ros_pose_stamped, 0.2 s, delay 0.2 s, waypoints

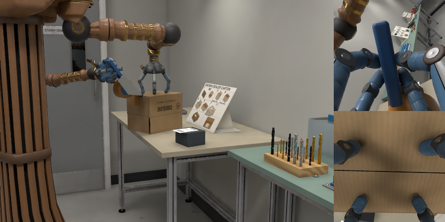R 723 -71 242, 0 0 -100, 72 -70 0, 120, tips 0 -69 179, 70 0 179, 0 70 179, -70 0 179. L 417 -74 383, -19 -97 12, -98 18 -11, 25, tips 0 22 177, 21 -5 176, -2 -22 177, -23 6 177. Base. Camera -804 -1642 467, 71 68 -16, 69 -72 0
right_pose: {position: {x: 0.7234, y: -0.0706, z: 0.2416}, orientation: {x: 0.921, y: 0.388, z: 0.002, w: 0.002}}
right_gripper: {position: 0.1198}
right_thumb: {thumb_x: 0.0000, thumb_y: -0.0694, thumb_z: 0.1791}
right_index: {index_x: 0.0701, index_y: 0.0002, index_z: 0.1789}
right_middle: {middle_x: 0.0003, middle_y: 0.0700, middle_z: 0.1788}
right_ring: {ring_x: -0.0701, ring_y: -0.0003, ring_z: 0.1787}
left_pose: {position: {x: 0.4167, y: -0.0739, z: 0.3825}, orientation: {x: 0.394, y: -0.533, z: 0.506, w: 0.552}}
left_gripper: {position: 0.0247}
left_thumb: {thumb_x: 0.0000, thumb_y: 0.0223, thumb_z: 0.1771}
left_index: {index_x: 0.0215, index_y: -0.0054, index_z: 0.1764}
left_middle: {middle_x: -0.0020, middle_y: -0.0220, middle_z: 0.1770}
left_ring: {ring_x: -0.0229, ring_y: 0.0061, ring_z: 0.1770}
base: {forward: 0.0000, left: 0.0000, turn_left: 0.000}

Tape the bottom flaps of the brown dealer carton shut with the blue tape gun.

right_pose: {position: {x: 0.7232, y: -0.0715, z: 0.2327}, orientation: {x: 0.925, y: 0.381, z: 0.000, w: 0.001}}
right_gripper: {position: 0.1207}
right_thumb: {thumb_x: 0.0000, thumb_y: -0.0693, thumb_z: 0.1795}
right_index: {index_x: 0.0705, index_y: 0.0043, index_z: 0.1798}
right_middle: {middle_x: -0.0006, middle_y: 0.0695, middle_z: 0.1788}
right_ring: {ring_x: -0.0700, ring_y: -0.0053, ring_z: 0.1807}
left_pose: {position: {x: 0.4591, y: -0.0748, z: 0.4225}, orientation: {x: 0.457, y: -0.454, z: 0.455, w: 0.614}}
left_gripper: {position: 0.0102}
left_thumb: {thumb_x: 0.0010, thumb_y: 0.0037, thumb_z: 0.1661}
left_index: {index_x: -0.0007, index_y: 0.0134, index_z: 0.1624}
left_middle: {middle_x: -0.0095, middle_y: 0.0011, middle_z: 0.1630}
left_ring: {ring_x: 0.0016, ring_y: -0.0147, ring_z: 0.1616}
base: {forward: 0.0004, left: 0.0001, turn_left: 0.000}
